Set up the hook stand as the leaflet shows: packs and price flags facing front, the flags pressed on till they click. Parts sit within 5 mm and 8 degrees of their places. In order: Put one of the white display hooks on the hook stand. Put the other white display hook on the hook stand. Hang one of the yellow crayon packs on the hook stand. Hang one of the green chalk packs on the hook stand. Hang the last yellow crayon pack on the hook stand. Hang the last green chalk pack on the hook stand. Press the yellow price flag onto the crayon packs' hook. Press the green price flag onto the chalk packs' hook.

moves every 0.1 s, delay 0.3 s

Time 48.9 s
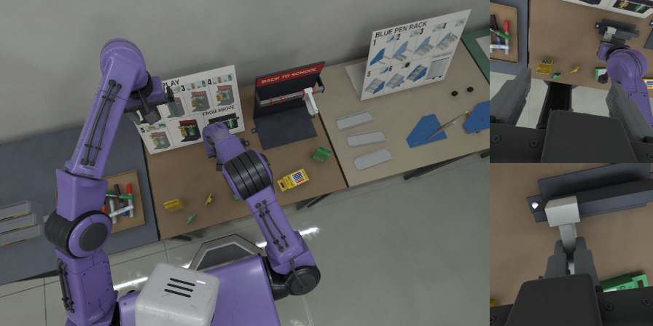C573 R476761338500600501596500527012e502643287 L441666334500600500596500527094e419637257

R541445509
R552449512
R557452512499500500500
R559454513
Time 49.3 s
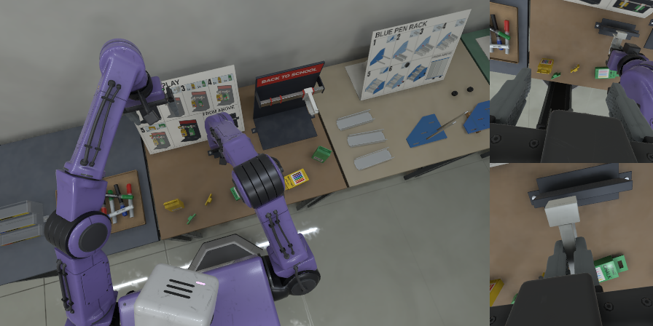C573 R482742339500600502596500527012e507634281 L441666334500600500596500527094e419637257

R559455513
R559456513499500499500
R559456514
R559457519
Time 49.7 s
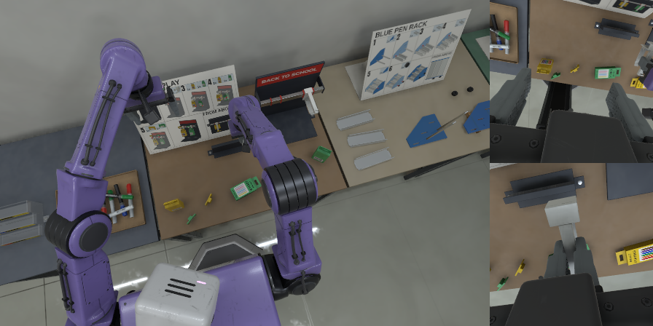C573 R499728343499600501596501527012e521625276 L441666334500600500596500527094e419637257

R556460525
R545468533
R531478540
R514490539
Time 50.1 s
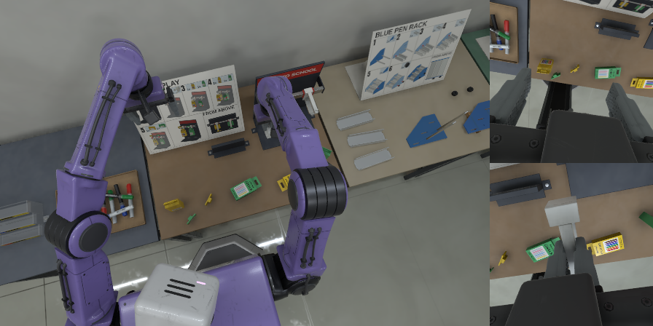C573 R522711349499600501596500528012e533622273 L441666334500600500596500527094e419637257

R502499533
R497502520500500500500
hold
hold
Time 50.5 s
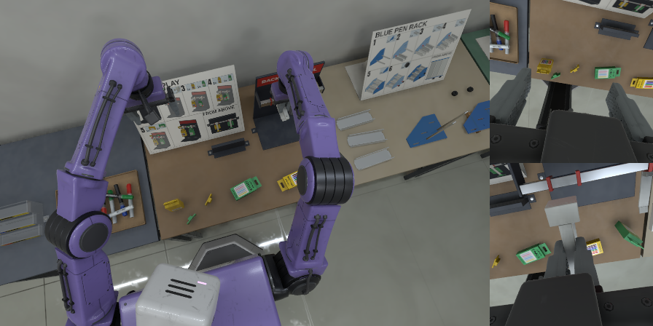C573 R532703362500600500596500527012e538627280 L441666334500600500596500527094e419637257

hold
hold
R500506500
R500513500
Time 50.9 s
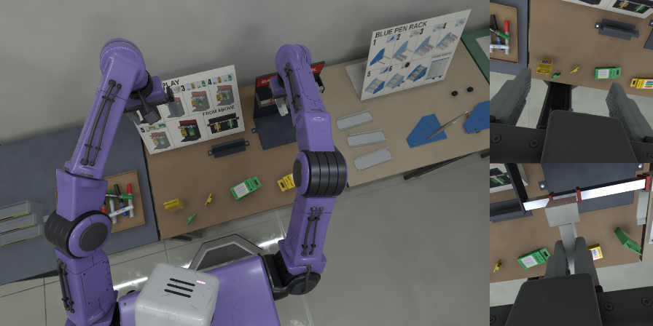C573 R532704366500600500596500527012e538630284 L441666334500600500596500527094e419637257

R500518500
R500518502500500499500
R500518502
R500518501
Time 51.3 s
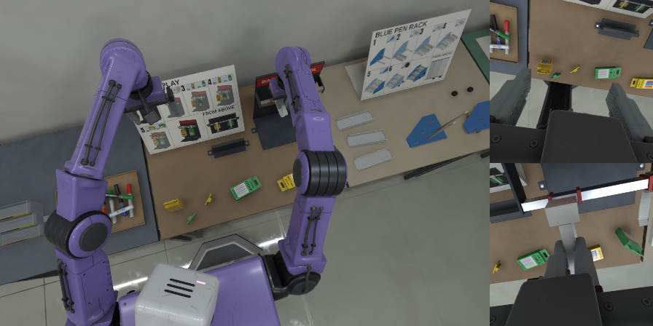C573 R532707366500600500596500527012e538630285 L441666334500600500596500527094e419637257

R499518500
R500516500
R500514500
R500511500
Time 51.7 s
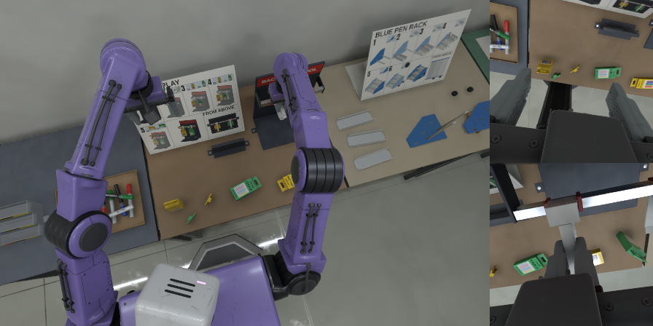C573 R532713366500600500596500527012e537632287 L441666334500600500596500527094e419637257

R500507500
hold
hold
R500500500500500500520 L489502493500498500500
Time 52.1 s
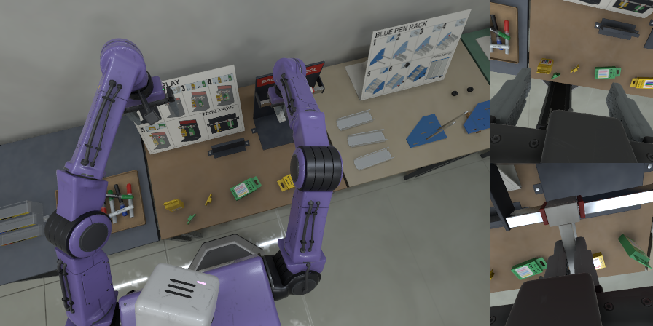C573 R532718366500600500596500527012e537634288 L441666334500600500596500527094e419637257

R500498500 L477505485500496500500
R499487500 L461508474500493500500
R496474497500497500500 L451510466500491500500
R483470486500485500500 L443511460500490500500
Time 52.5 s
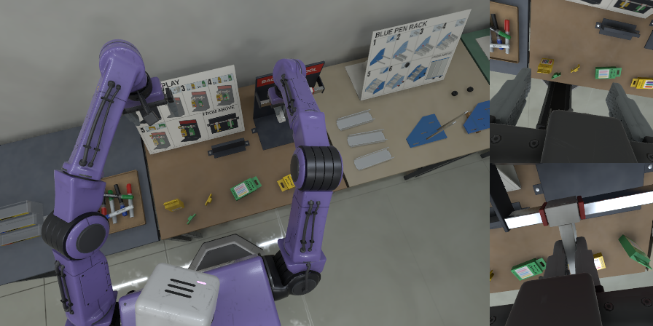C573 R532718366500600500596500527029e537634288 L439666333500600500596500529094e419636256

R467476474500471500500 L440512457500489500500e454479452
R453490463500459500500 L438514456500489500500
R445501458500452500540 L437514457499488500500
R441510455499448500540 L437514457499489500500
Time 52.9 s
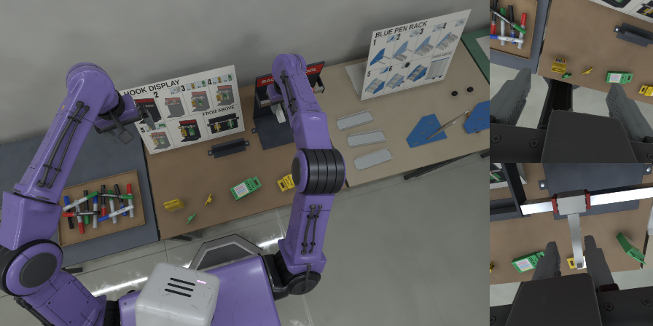C573 R529711364500600500593500536032e537631286 L422670321500600500592500539094e405624242

R441513455499447500532 L437514458499488500500e464499455
R442514454499447500500 L437514457499488500500e464504456
R442514454500447501500 L437514457499488500500e456514457
R441514454500447501500 L437514457499489501500e439533459
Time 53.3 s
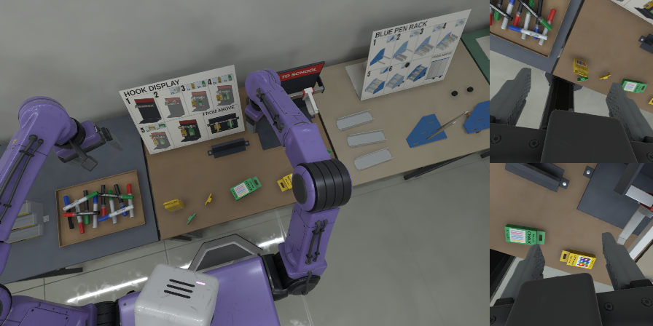C573 R510711350501600500558500582078e536625277 L401675306500600501586499551094e390620225

R440514454500447501500 L437514457499489501500e427553462
R440514454499447500500 L436515458499488501500e427569465
R440514454499447500500 L435515459499488500500e439575469
R441514455499447501500 L437514460499488501500e453575473
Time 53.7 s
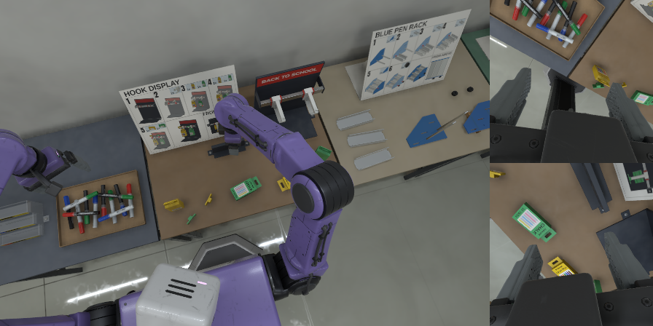C573 R489716333500600500496500600078e535623274 L379680291501600501578499562094e374625209

R442514455500447501500 L443512462499489501500e467568478
R442514455500447501500 L453510469499491501500e479554484
R442515454500448501500 L464508476499493501500e488539488
R442515455499448501500 L478505486e494521495
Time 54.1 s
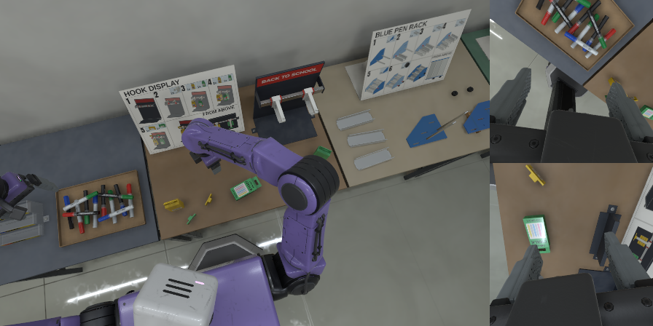C573 R468721317501600500436500577078e531625277 L358685277501600501569498573094e351650197

R443517456499448501500 L489502494e498508498
R447521459500450501500 Le500500500
R453525464500454501500
R467528475500464501500
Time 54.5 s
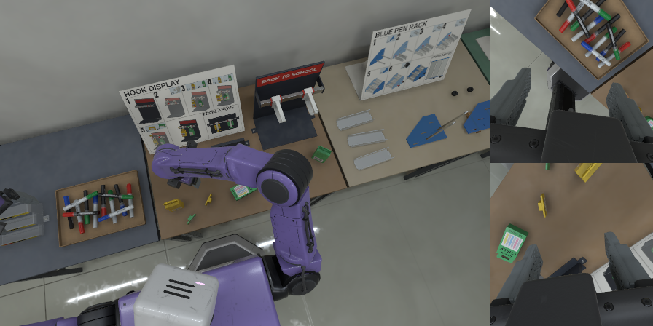C573 R448726301501600500403501523078e520629282 L346688269501600501563499577094e345666192

R480528485500475501500
R492521494500487501500
hold
hold
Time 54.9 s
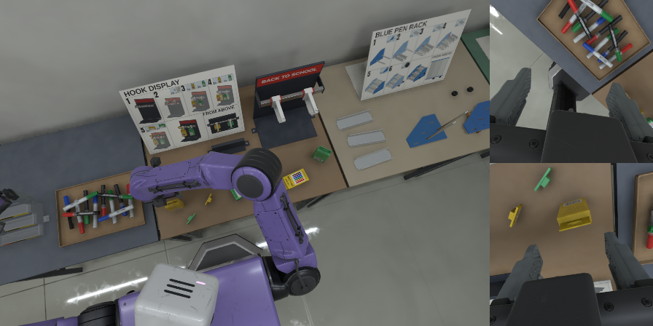C573 R433735289500600500404500471078e507638286 L346688269500600501563500578094e345666192

hold
hold
R501513501500501500500
R501525501500502500500
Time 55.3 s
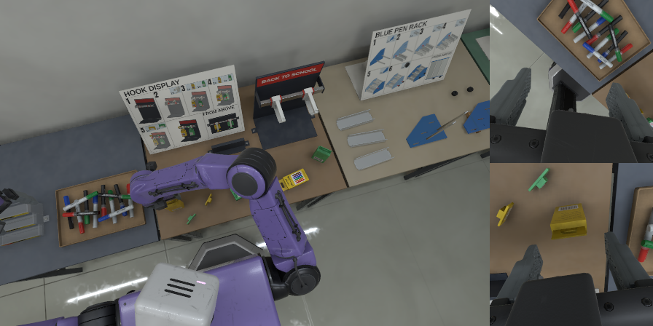C573 R432739288500600500407500464078e504642287 L346687269500600500563500578094e345666192

R502533501 L500500500
R501531501500502500500
R501524501500502500500
R501517500
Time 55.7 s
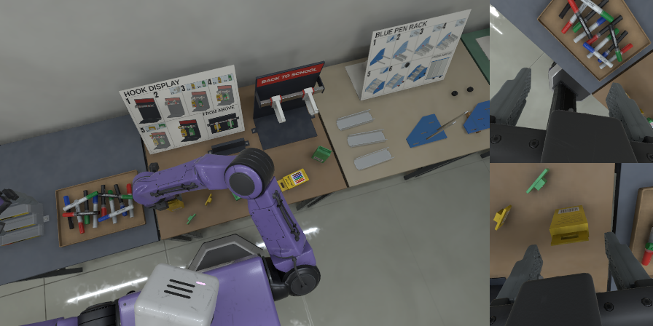C573 R432744289500600500406500465078e503643288 L346687269500600500563500578094e345666192

R501510500
R501507500500501500460
R500504501500501500460
R500502500500500500460
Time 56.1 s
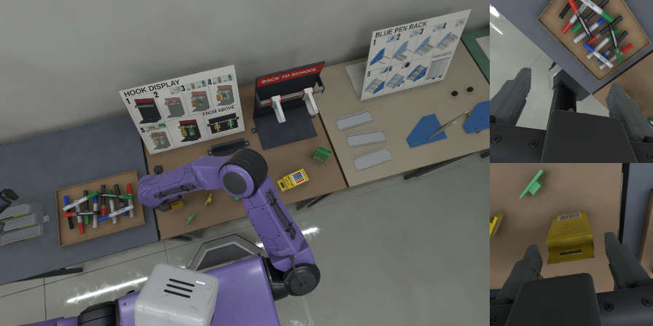C573 R432752289500600500406500467078e500647289 L346688269500600500563500578094e345666192

R500501500500500500490
R500499500500500500490
R501487501500501500490
R504474502500503500500
R517461508500514500500
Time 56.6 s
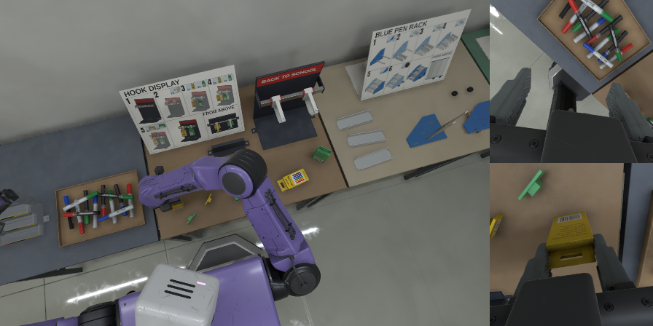C573 R432753289500600500406500467052e499648289 L346687269500600500563500578094e345666192

R533459515500526500500
R548467523500539500500
R558479528500548499500
R564490531499553499500
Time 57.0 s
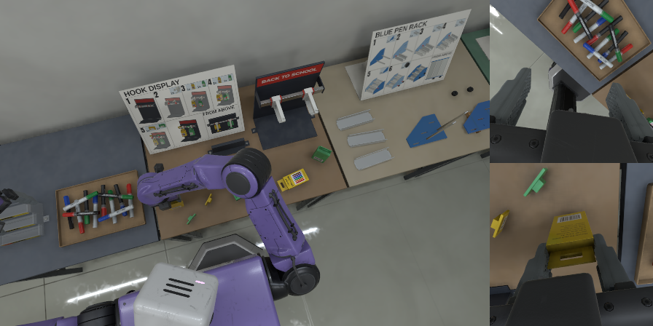C573 R434746290500600500404500472052e503643288 L345688269500600500563500578094e345666192

R565494532499554499500
R565495531500554499500
R565495531500554499500
R566496531500555499500
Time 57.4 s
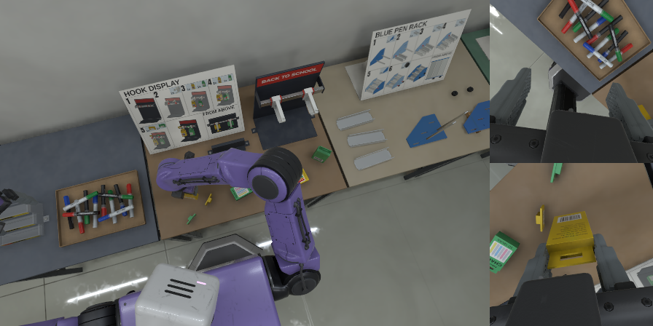C573 R452737299499600500403499524052e517632283 L346687269500600500563500578094e345666192

R566496531500555499500
R566496532500555499500
R565496532500554499500
R566496532500554499500
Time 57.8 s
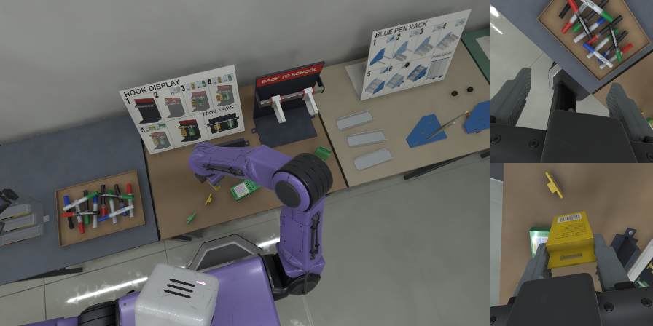C573 R474736310499600500438500578052e529625278 L346687269500600500563500578094e345666192

R566496531500555499500
R566495532500555499500
R565495532500555499500
R565496533500554499500
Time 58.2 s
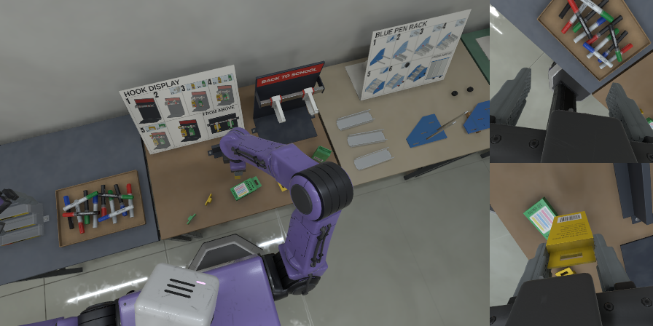C573 R497735321500600500498500600052e536622273 L346688269500600500563500578094e345666192

R563496534500554499500
R555497538501550499500
R544497541501545499500
R526498539501533499500
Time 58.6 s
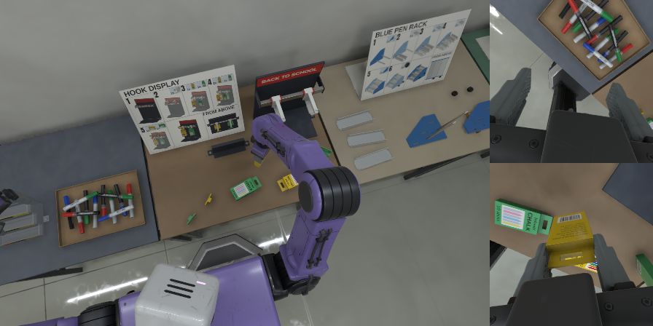C573 R519733332500600499560501580052e539622273 L346687269500600500563500578094e345666192

R511498533500522500500
R501499521
R499499510501504500500
hold
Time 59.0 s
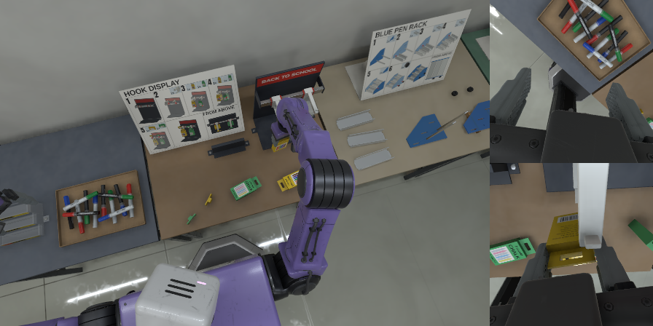C573 R536732345500600500593500536052e538626279 L346687269500600500563500578094e345666192

hold
hold
R499500506
R497499511
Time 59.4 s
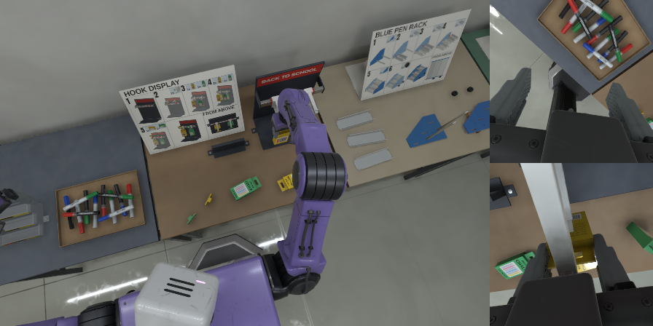C573 R536732351500600500596500527052e537628282 L346688269500600500563500578094e345666192

R496499515
R495499516
R495501516
R496502516
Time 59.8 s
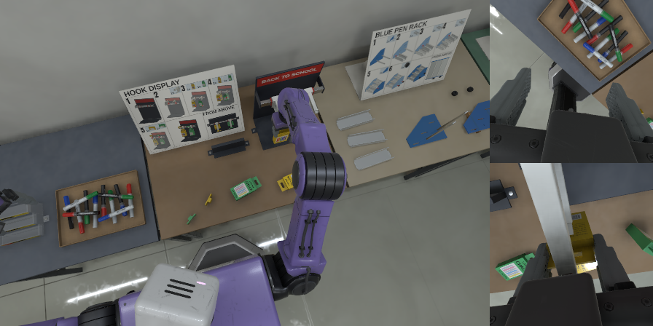C573 R536732352500600500596500527052e536629283 L346687269500600500563500578094e345666192

R496503516
R496502516501500500500
R496501516
R495500516
